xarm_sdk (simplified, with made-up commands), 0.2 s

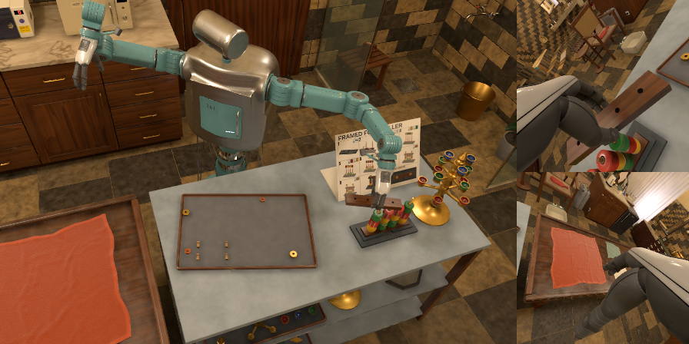R 445 -363 1315, 0 0 -100, 100 0 0, 96, tips 15 -12 123, 21 106 124, 4 106 125. L 340 714 1029, 0 0 -100, -95 -30 0, 36, tips 15 -21 124, 24 -72 125, 6 -72 125. Base. Camera 1449 569 2281, -64 -18 -75, -35 94 7
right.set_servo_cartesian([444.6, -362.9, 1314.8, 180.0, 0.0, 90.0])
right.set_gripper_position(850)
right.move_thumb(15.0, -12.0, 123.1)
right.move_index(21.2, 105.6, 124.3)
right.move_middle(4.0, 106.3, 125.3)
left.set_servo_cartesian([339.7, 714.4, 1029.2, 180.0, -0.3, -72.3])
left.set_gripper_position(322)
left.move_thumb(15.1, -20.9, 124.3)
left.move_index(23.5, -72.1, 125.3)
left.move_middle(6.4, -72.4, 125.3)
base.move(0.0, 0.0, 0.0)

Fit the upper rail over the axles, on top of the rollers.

right.set_servo_cartesian([444.7, -363.0, 1314.8, 180.0, 0.0, 90.0])
left.set_servo_cartesian([305.7, 763.7, 1029.8, 180.0, -0.3, -60.7])
left.set_gripper_position(192)
left.move_thumb(17.1, -43.9, 118.3)
left.move_index(22.3, -59.6, 122.4)
left.move_middle(6.1, -62.3, 122.2)
